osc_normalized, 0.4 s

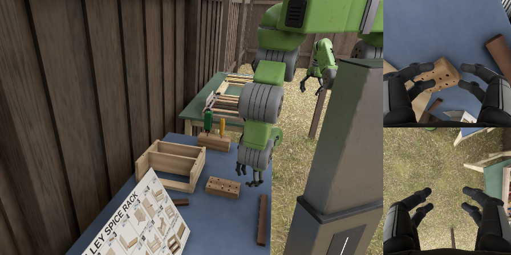R 576 -447 344, 6 -1 -100, 80 59 4, 60, tips 19 -38 146, 18 38 147, -18 38 146, -18 -38 147. L 251 133 63, 17 27 -95, -96 -17 -22, 44, tips 18 30 131, 18 -30 131, -18 -30 131, -18 29 131. Base. Camera -579 695 790, 85 -30 -43, -32 -95 3

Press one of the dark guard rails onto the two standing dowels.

[0.001, 0.002, 0.000, 0.000, 0.000, 0.000, 0.05, 0.000, 0.000, 0.000, 0.000, 0.000, 0.000, 0.000, 0.000, 0.000, 0.000, 0.000, 0.000, -0.572, -0.085, -0.009, -0.271, 0.047, 0.708, 0.31, 0.000, 0.000, 0.000, 0.000, 0.000, 0.000, 0.000, 0.000, 0.000, 0.000, 0.000, 0.000, 0.000, 0.000, 0.000]
